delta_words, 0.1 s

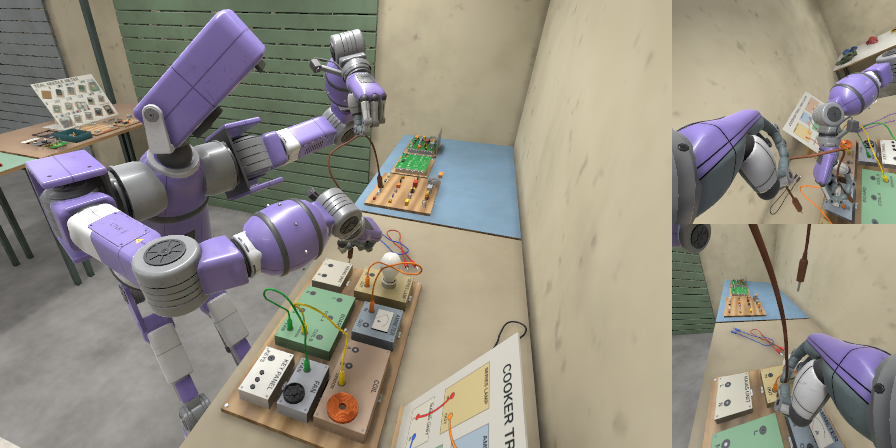R 40 501 742, -22 91 34, 83 -1 56, 0, tips 17 36 106, 20 52 108, 7 45 63, -10 42 56. L 63 251 795, 7 96 -26, -35 27 90, 0, tips 19 -39 107, 21 -52 109, 7 -45 63, -10 -43 56. Base. Camera 694, 0 50 86, 100 -1 0

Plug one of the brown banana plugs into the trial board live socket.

R left 14 down 31 away 4 ccw 9 tipright 1t501511494i501489493m500500500r500500500 L left 14 down 43 away 25 cw 9 tipright 1t500490494i500510493m500500501r500501500 B500500500
